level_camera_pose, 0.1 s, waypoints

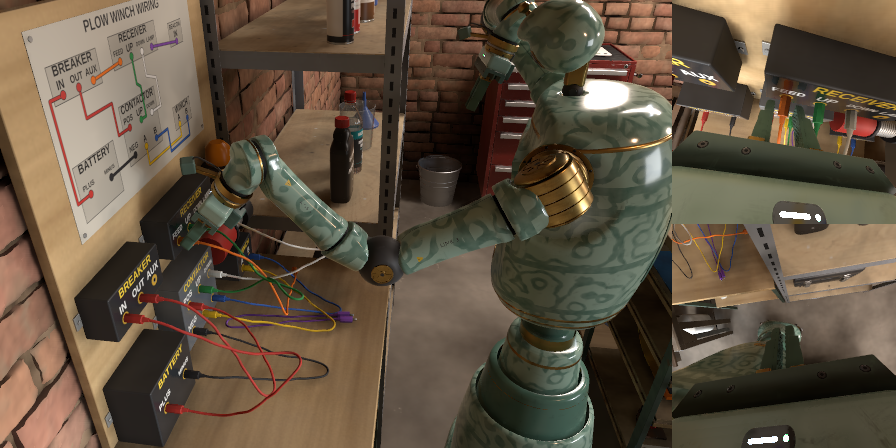R 310 376 1200, -34 94 2, 6 0 100, 6. L -269 514 844, -64 77 9, 15 1 99, 26. Base. Camera 794, 0 50 87, 100 0 0
R577594550466594502506500600006 L433629461436577509515501599026 B500500500

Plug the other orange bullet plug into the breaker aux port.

R577594550466594502507501600008 L437627461436576511516500599028
